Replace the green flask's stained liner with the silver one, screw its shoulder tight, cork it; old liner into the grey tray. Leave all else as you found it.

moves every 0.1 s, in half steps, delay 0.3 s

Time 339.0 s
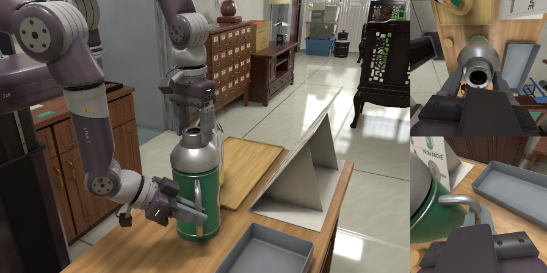C524 R496617398580557517520502402013e437517391 L491582424500600500569500427066e458468450

L498498500500610500500
L498498500500610498500
L496498500500610498500
L496498502502610500500
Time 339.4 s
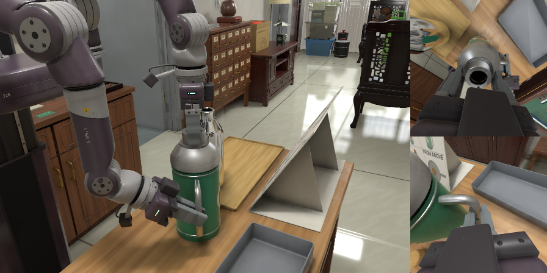C524 R496617398580557517520502402013e437517391 L491582424500600500493500400066e459468450

L498500502502610500500
L498500500500610500500
L498498500500608500500
L498498500502610498500
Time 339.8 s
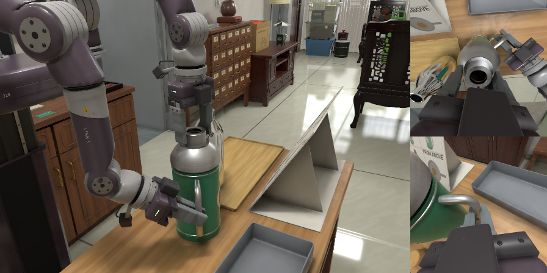C524 R496617398580557517520502402013e437517391 L491581425500600500421500438066e458468451

L498498500502610498500
L498498500500610500500
L498498502500612500500
L498498502500604498500
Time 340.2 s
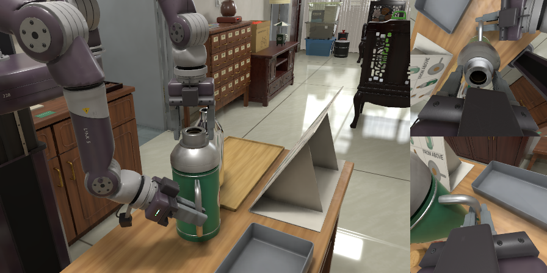C524 R496617398580557517520502402013e437517391 L491582424500600500401500516066e458468450

L498498500500576498500
L498498500500546500500
L498498500500520500500
hold
